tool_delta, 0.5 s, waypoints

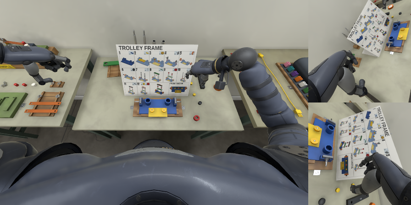R 211 439 354, 11 98 16, -84 1 54, 41, tips 15 8 125, 15 86 126, 6 44 73, -10 40 65, -21 39 59. L -350 310 266, 0 100 0, -64 0 -77, 31, tips 16 -15 107, 16 -78 107, 6 -44 74, -10 -40 66, -21 -39 60. Base. Head 0 63. Camera 612, 0 89 45, 100 0 0

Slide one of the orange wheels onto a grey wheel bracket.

R399385608513473537508t500494499i500505499m500500502r500500502l500500500 L500500500500500500501t500500500i500500500m500500500r500500500l500500500 B500500500
